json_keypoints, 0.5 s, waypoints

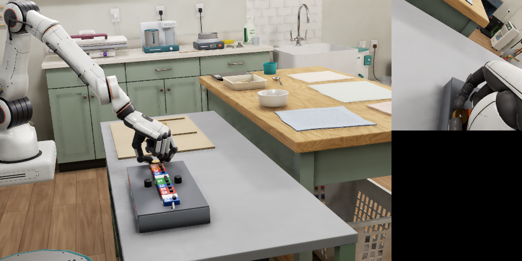R 534 -339 54, -1 -1 -100, 95 -31 -1, 6, tips 24 47 154, 28 85 156, 9 64 89, -15 60 79, -31 60 72. Base. Camera 341 -1883 605, 20 94 -27, 97 -22 -5
{"arm": {"points": [535.1, -338.8, 173.6, 521.6, -335.3, 53.7, 546.6, -343.6, 53.6], "thumb": [24.1, 46.9, 153.9], "index": [28.1, 84.8, 156.1], "middle": [9.2, 64.4, 88.7], "ring": [-14.6, 60.3, 79.5], "little": [-31.4, 59.7, 72.4]}, "base": [0.0, 0.0, 0.000]}

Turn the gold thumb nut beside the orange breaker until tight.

{"arm": {"points": [533.3, -345.7, 175.6, 511.8, -345.0, 55.6, 554.1, -346.2, 55.5], "thumb": [23.1, 34.1, 155.9], "index": [27.2, 98.1, 156.2], "middle": [9.2, 63.4, 96.7], "ring": [-13.6, 56.3, 83.4], "little": [-31.4, 59.7, 76.4]}, "base": [0.1, 0.2, 0.001]}
